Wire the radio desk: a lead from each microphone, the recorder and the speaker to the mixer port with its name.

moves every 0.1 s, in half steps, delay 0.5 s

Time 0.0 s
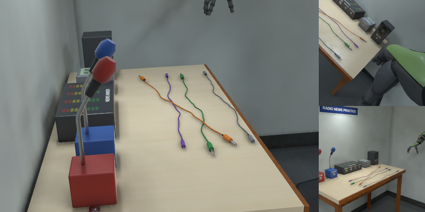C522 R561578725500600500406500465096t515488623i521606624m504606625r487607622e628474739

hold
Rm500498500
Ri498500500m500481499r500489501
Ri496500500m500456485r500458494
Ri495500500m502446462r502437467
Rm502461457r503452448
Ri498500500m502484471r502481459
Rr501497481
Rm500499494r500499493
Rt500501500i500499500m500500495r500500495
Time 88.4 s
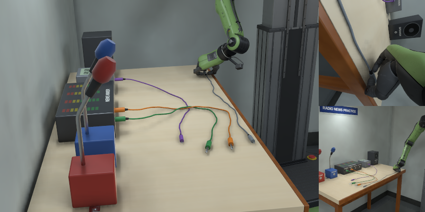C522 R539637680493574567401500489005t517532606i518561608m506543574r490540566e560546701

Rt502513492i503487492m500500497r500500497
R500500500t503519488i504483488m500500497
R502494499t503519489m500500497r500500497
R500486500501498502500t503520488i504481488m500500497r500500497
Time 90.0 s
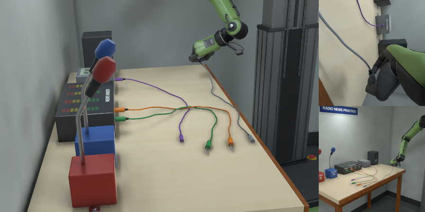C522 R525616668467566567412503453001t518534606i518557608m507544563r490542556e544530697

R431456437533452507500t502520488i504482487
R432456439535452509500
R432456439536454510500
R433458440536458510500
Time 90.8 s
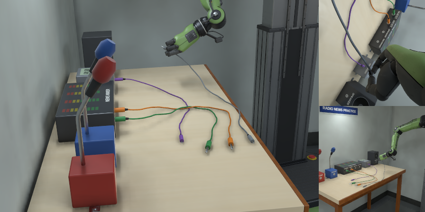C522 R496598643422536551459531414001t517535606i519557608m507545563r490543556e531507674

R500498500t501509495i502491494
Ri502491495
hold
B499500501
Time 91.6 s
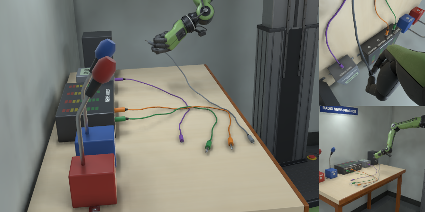C522 R485591633410522538476546415002t518535606i519557608m507546562r490544555e529501667

R499498508 B443499526
B438499529
B438499531
R500500497 B441499530
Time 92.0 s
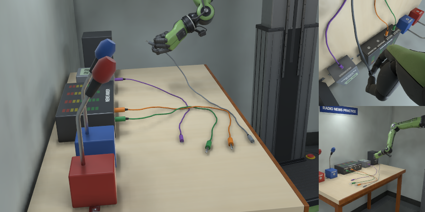C522 R485591633409522535478546414002t518535606i519557608m507546562r490544555e528501670

B448499528
B457499523
B470499516
R500500497 B484500508
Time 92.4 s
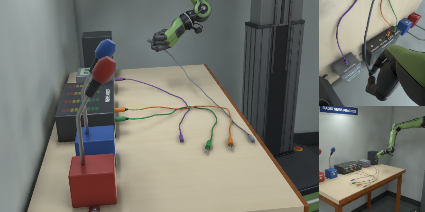C522 R483591644407522528484546412002t518535606i519557608m507546562r490544555e523501685

R502500496 B496500496
B501500479
R502500499 B501500461
B500500448
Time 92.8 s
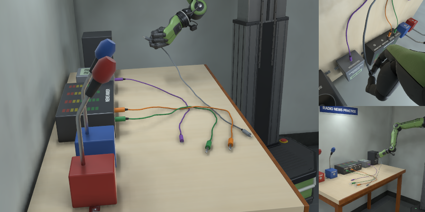C522 R481590652405522520492545411002t518535606i519557608m507546562r490544555e519501694

R495500509 B500500444
B500500450
B499500465
R505498494 B499500485
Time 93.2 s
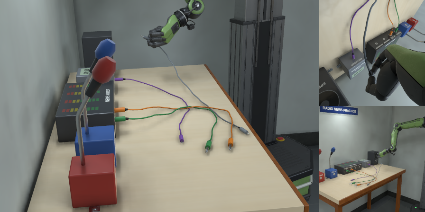C522 R476591660406522526487546412002t518535606i519557608m507546562r490544555e515501700

R505498494
hold
hold
hold
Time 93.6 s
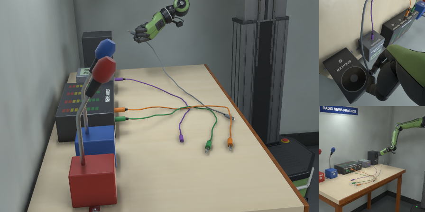C522 R464591683410522538475546415002t518535606i519557608m507546562r490544555e509501717

hold
hold
R502510499e500510500
R500526500e500526500
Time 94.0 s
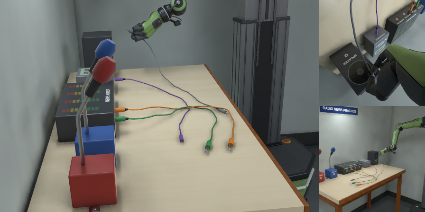C522 R464591684411522539474546415002t518535606i519557608m507546562r490544555e509501718

R500544500e501544504
R500552500e501554507
R500554500e501554507
R501548502e500546500
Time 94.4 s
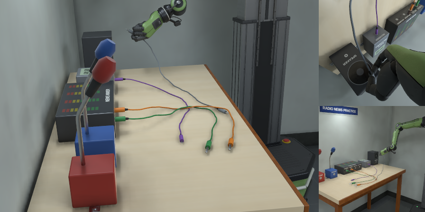C522 R464591684411522539474546415002t518535606i519557608m507546562r490544555e509501718

R501534502e498530491
hold
R502502499
hold
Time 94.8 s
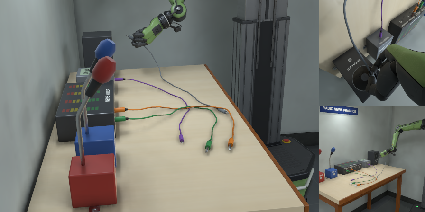C522 R464600684411522539474546415002t518535606i519557608m507546562r490544555e509512719

hold
hold
R496510501499500496500
R491520502497498490500
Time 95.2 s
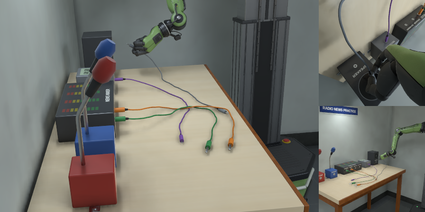C522 R463606684411522539474546415002t518535606i519557608m507546562r490544555e509516718

R487530503495498484500
R484536502494498479500
R481538502496498478500
R483534501496496478500
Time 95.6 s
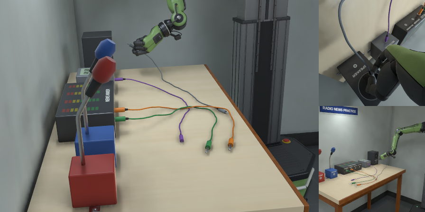C522 R464606684411522539474546415002t517535606i519557608m507546562r490544555e509516718

R486530501496496478500t502511495i502489493m500499501r500499501
R488526501496494478500t502509496i502491494
R488524501496494478500
R490522500497494480500t501508496
